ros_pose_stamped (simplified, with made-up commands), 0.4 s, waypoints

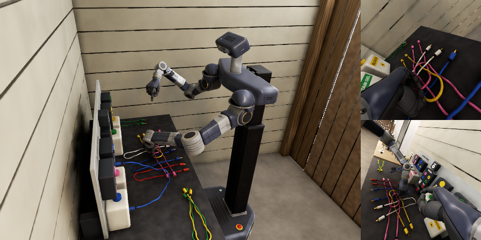R 439 -306 274, 8 32 -95, 58 76 30, 0, tips 33 78 94, 29 110 121, 6 41 64, -10 38 59, -22 37 54. L 505 -27 27, 0 0 -100, 6 100 0, 0, tips 18 -40 106, 19 -55 107, 6 -45 63, -10 -43 56, -22 -41 51. Base. Camera 652 1221 1014, -22 -83 -51, -97 24 2
right_pose: {position: {x: 0.4386, y: -0.3063, z: 0.2744}, orientation: {x: -0.309, y: -0.937, z: -0.164, w: 0.013}}
right_gripper: {position: 0.0000}
right_thumb: {thumb_x: 0.0326, thumb_y: 0.0783, thumb_z: 0.0943}
right_index: {index_x: 0.0291, index_y: 0.1097, index_z: 0.1214}
right_middle: {middle_x: 0.0057, middle_y: 0.0406, middle_z: 0.0637}
right_ring: {ring_x: -0.0098, ring_y: 0.0379, ring_z: 0.0587}
right_little: {little_x: -0.0221, little_y: 0.0373, little_z: 0.0543}
left_pose: {position: {x: 0.5047, y: -0.0266, z: 0.0268}, orientation: {x: 0.029, y: 1.000, z: 0.001, w: 0.001}}
left_gripper: {position: 0.0000}
left_thumb: {thumb_x: 0.0177, thumb_y: -0.0398, thumb_z: 0.1055}
left_index: {index_x: 0.0187, index_y: -0.0555, index_z: 0.1073}
left_middle: {middle_x: 0.0062, middle_y: -0.0454, middle_z: 0.0629}
left_ring: {ring_x: -0.0101, ring_y: -0.0426, ring_z: 0.0562}
left_little: {little_x: -0.0221, little_y: -0.0413, little_z: 0.0511}
base: {forward: 0.0000, left: 0.0000, turn_left: 0.000}

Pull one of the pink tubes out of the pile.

right_pose: {position: {x: 0.4751, y: -0.1810, z: 0.1849}, orientation: {x: -0.173, y: -0.972, z: -0.159, w: 0.009}}
right_thumb: {thumb_x: 0.0325, thumb_y: 0.0786, thumb_z: 0.0949}
right_middle: {middle_x: 0.0057, middle_y: 0.0406, middle_z: 0.0636}
right_little: {little_x: -0.0220, little_y: 0.0373, little_z: 0.0542}
left_pose: {position: {x: 0.4938, y: 0.0239, z: 0.0368}, orientation: {x: -0.012, y: 1.000, z: 0.001, w: 0.002}}
left_thumb: {thumb_x: 0.0189, thumb_y: -0.0492, thumb_z: 0.1004}
left_index: {index_x: 0.0206, index_y: -0.0469, index_z: 0.1017}
left_ring: {ring_x: -0.0104, ring_y: -0.0425, ring_z: 0.0565}
left_little: {little_x: -0.0216, little_y: -0.0411, little_z: 0.0513}
base: {forward: -0.0001, left: 0.0000, turn_left: 0.000}
